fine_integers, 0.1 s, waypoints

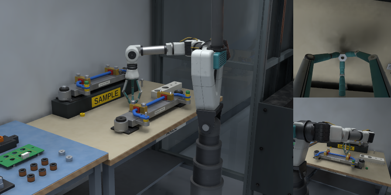R 565 -320 852, 0 0 -100, -58 -82 0, 18, tips 0 -14 199, 14 9 199, -13 8 199. Base. Camera -466 1726 1648, 40 -86 -32, -91 -42 0
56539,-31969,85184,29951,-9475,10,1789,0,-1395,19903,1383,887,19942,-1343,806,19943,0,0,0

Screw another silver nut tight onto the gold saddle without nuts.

52964,-32584,92175,29910,-9733,-42,314,0,140,19381,-575,-305,19186,402,-270,19202,-11,50,-4
